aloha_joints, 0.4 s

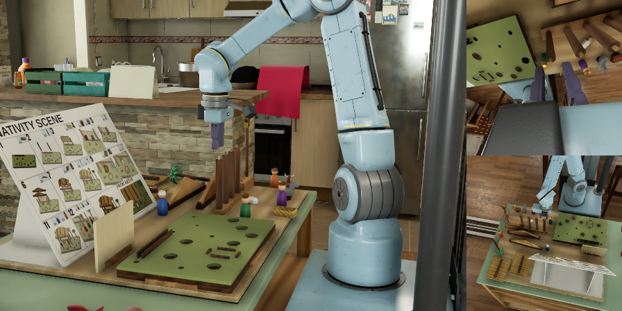R joints 58 13 42 114 -28 66 -29, 429 -149 192, 0 0 -100, 0 -100 0, 26. Torso joints 533. Base. Camera 4 1089 446, 29 -93 -21, -96 -30 0
[1.008, 0.227, 0.728, 1.998, -0.494, 1.148, -0.502, 0.36, 0.533, 0.000, 0.000, 0.000]

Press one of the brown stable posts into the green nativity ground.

[0.969, 0.291, 0.692, 2.079, -0.510, 0.993, -0.397, 0.36, 0.533, 0.000, 0.000, 0.000]
